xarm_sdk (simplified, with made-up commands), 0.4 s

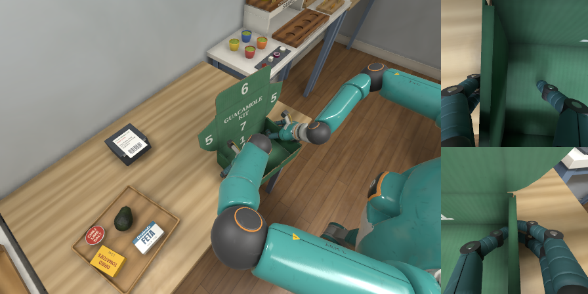R 545 -119 857, 72 -17 -67, -16 -98 7, 5, tips 0 -15 144, 12 8 145, -12 6 146. L 542 117 841, 29 0 -96, -15 -99 -5, 74, tips 0 47 145, 12 -45 147, -12 -45 147. Base. Camera 327 433 1564, 37 -41 -83, -75 -66 -1
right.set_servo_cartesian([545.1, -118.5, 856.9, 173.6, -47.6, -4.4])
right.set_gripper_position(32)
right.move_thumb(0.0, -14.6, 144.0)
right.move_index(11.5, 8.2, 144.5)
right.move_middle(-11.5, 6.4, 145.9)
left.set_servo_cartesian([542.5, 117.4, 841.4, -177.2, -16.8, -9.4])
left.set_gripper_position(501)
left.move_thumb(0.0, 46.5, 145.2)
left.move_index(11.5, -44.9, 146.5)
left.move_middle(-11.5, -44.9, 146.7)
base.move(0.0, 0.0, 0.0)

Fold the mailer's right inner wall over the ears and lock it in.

right.set_servo_cartesian([544.4, -119.0, 840.9, 172.6, -48.5, -3.7])
right.set_gripper_position(0)
right.move_thumb(0.0, -9.0, 142.0)
right.move_index(11.5, 6.3, 143.6)
right.move_middle(-11.5, -0.5, 142.8)
left.set_servo_cartesian([541.2, 117.9, 836.0, -176.4, -16.4, -9.8])
left.set_gripper_position(516)
left.move_thumb(0.0, 48.1, 145.9)
left.move_index(11.5, -45.0, 146.4)
left.move_middle(-11.5, -46.0, 146.6)
